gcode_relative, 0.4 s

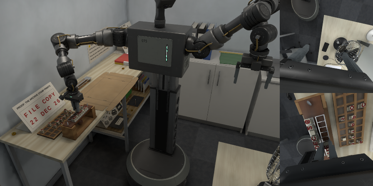R 403 -430 133, 0 0 -100, 4 -100 0, 15. L 354 525 501, 0 0 -100, 0 100 0, 110. Base. Camera 1315 448 976, -77 -36 -52, -41 91 -2

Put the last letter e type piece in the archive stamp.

T1 G91 G1 X-1.5 Y0.4 Z-8.8 A0.0 B0.0 C0.0 S7.9
